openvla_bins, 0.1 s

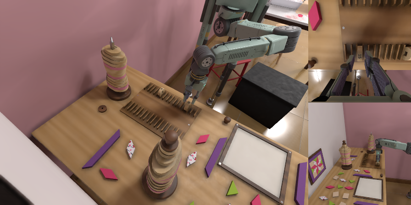R 180 -18 841, -5 65 76, -82 -46 34, 28. Base. Camera 695, 6 -65 -76

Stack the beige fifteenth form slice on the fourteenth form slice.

128 130 130 128 128 128 54 128 128 128
